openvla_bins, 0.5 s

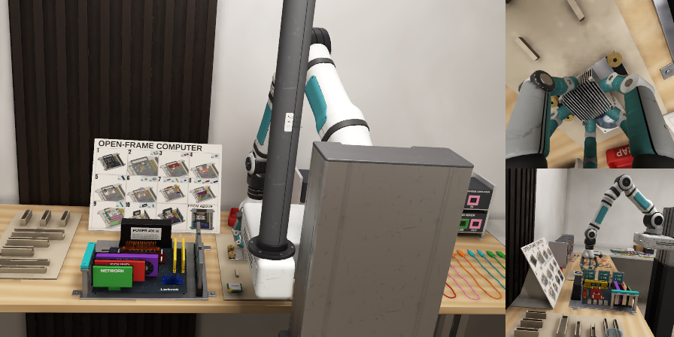R -1 223 1650, -9 95 31, -13 -32 94, 53, tips 0 -39 147, 33 -11 146, 18 27 145, -18 27 145, -33 -11 146. Base. Camera 805, 9 -94 -33

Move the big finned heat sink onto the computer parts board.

128 129 128 128 128 128 102 128 106 135 156 120 140 130 150 135 126 151 135 100 120 140 128 128 128
